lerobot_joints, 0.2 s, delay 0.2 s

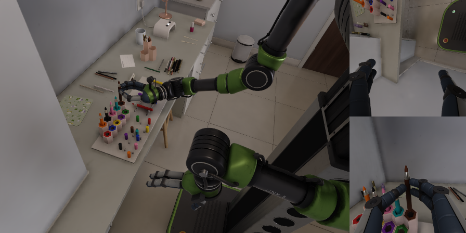R joints 6 -3 64 107 -62 -33, 587 -138 159, 98 20 0, 20 -98 1, 6, tips 0 -11 144, 12 12 146, -12 11 146. L joints 1 -42 140 0 -110 0, 245 222 207, 47 0 -88, -88 0 -47, 126, tips 0 75 145, 12 -74 147, -12 -74 147. Torso joints 740. Base. Camera 231 463 785, 13 -65 -75, -95 -31 11
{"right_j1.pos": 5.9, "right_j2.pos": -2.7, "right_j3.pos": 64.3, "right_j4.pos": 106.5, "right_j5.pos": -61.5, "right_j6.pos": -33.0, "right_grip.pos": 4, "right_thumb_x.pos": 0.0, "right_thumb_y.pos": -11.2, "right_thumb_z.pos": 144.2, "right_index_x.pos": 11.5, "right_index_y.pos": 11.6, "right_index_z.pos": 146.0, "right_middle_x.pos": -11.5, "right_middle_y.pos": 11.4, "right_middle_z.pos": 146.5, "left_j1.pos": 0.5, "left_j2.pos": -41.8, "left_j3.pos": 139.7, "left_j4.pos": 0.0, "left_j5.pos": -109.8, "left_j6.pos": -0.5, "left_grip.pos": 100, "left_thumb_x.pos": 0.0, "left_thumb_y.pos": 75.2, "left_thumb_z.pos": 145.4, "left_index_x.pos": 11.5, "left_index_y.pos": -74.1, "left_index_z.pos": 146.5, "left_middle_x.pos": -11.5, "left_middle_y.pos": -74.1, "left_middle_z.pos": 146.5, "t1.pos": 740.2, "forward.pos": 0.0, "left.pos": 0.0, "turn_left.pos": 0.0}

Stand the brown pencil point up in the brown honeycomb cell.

{"right_j1.pos": 5.9, "right_j2.pos": 4.7, "right_j3.pos": 44.6, "right_j4.pos": 111.9, "right_j5.pos": -65.2, "right_j6.pos": -45.7, "right_grip.pos": 0, "right_thumb_x.pos": 0.0, "right_thumb_y.pos": -8.6, "right_thumb_z.pos": 143.3, "right_index_x.pos": 11.5, "right_index_y.pos": 9.0, "right_index_z.pos": 145.1, "right_middle_x.pos": -11.5, "right_middle_y.pos": 9.3, "right_middle_z.pos": 145.8, "left_j1.pos": 0.6, "left_j2.pos": -41.8, "left_j3.pos": 139.7, "left_j4.pos": 0.0, "left_j5.pos": -109.8, "left_j6.pos": -0.5, "left_grip.pos": 100, "left_thumb_x.pos": 0.0, "left_thumb_y.pos": 75.2, "left_thumb_z.pos": 145.4, "left_index_x.pos": 11.5, "left_index_y.pos": -74.1, "left_index_z.pos": 146.5, "left_middle_x.pos": -11.5, "left_middle_y.pos": -74.1, "left_middle_z.pos": 146.5, "t1.pos": 740.2, "forward.pos": 0.1, "left.pos": 0.0, "turn_left.pos": 0.0}
